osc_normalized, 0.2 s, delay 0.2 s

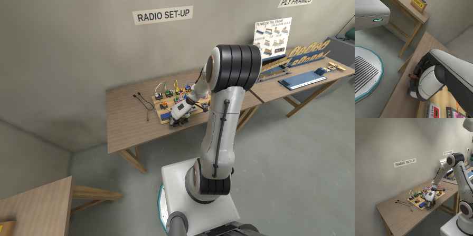R 450 8 -3, -3 -1 -100, -14 99 0, 9, tips 25 45 155, 25 88 156, 9 62 106, -14 57 94, -30 56 85. Base. Camera 12 138 715, 57 -14 -81, -25 -97 0

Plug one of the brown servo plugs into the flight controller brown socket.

[0.006, -0.002, 0.006, 0.000, 0.000, 0.000, 0.98, 0.000, 0.000, 0.000, 0.006, -0.009, -0.004, 0.000, 0.000, 0.000, 0.000, 0.000, 0.000, 0.000, 0.000, 0.000, 0.000, 0.000, 0.000]
